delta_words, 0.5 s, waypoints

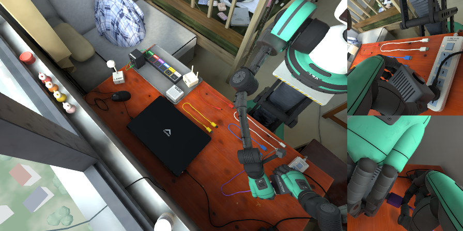R 348 784 20, 35 94 -1, 24 -9 -97, 0, tips 17 37 106, 19 52 109, 6 45 63, -10 43 56, -22 42 51. L 421 758 38, -2 100 -1, -5 -1 -100, 67, tips 32 -9 124, 21 -92 125, 4 -89 126, -13 -86 121, -28 -84 109. Base. Camera 878, -3 91 41, 100 3 0

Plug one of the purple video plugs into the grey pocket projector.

R right 9 away 5 tipaway 0 open 1t502508496i502491494m500500501r500500501l500500500 L left 1 up 1 tipaway 0 close 15t493443480i500538495m501517497r501507499l500500500 B500500500
